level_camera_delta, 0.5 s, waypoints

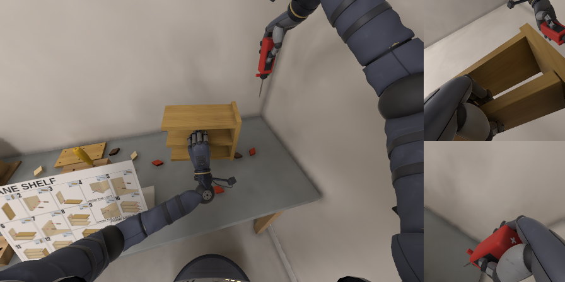R 198 188 571, 0 100 0, -25 0 97, 34, tips 25 29 122, 23 79 125, 4 78 125, -12 65 120, -27 73 109. L -32 420 426, -5 1 100, 10 99 0, 10, tips 12 -27 124, 21 -50 125, 3 -53 124, -12 -56 121, -28 -57 110. Base. Head 0 47. Camera 670, 0 73 68, 100 0 0

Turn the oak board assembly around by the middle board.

R500498498500499500484t501546472i498464489m501488497r500500500l500500500 L506497497498495539490t515439458i497528481m502510494r500504498l501503499 B500500501 E497501
